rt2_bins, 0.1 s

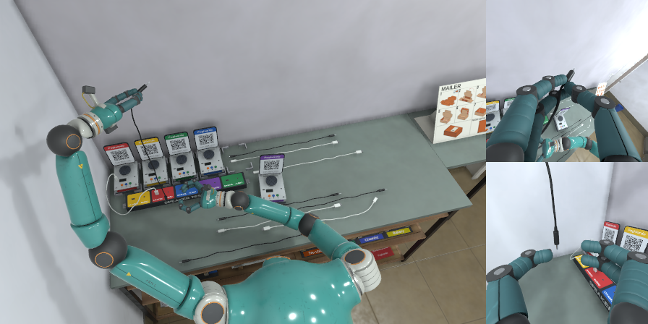R 512 281 250, 34 94 -1, 94 -34 1, 38, tips 0 -28 129, 12 27 131, -12 27 130. L 535 318 750, 72 -66 -21, -52 -72 45, 0, tips 0 4 145, 12 -8 147, -12 -1 146. Base. Camera -212 183 1388, 58 -12 -80, -22 -97 -1

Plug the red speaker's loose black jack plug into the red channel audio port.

0 128 128 128 128 128 128 179 128 128 128 128 128 128 128 128 128 128 128 128 128 128 128 255 128 128 128 128 128 128 128 128 128 128 128 128
